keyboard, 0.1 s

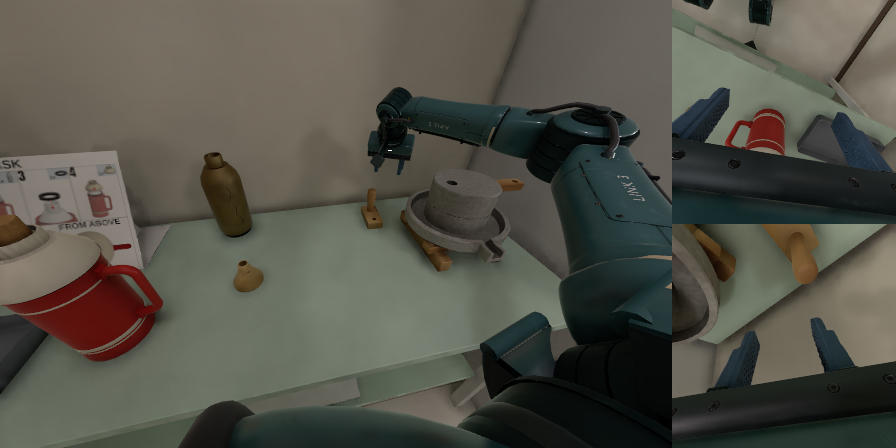R 154 280 626, 14 87 47, -96 -1 29, 56. L -343 134 11, -1 100 0, -91 -1 -41, 110. Base. Head -24 38. Camera 1260, 0 62 79, 100 0 0

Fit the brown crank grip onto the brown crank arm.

R> a10 f13 w3 i1 q2
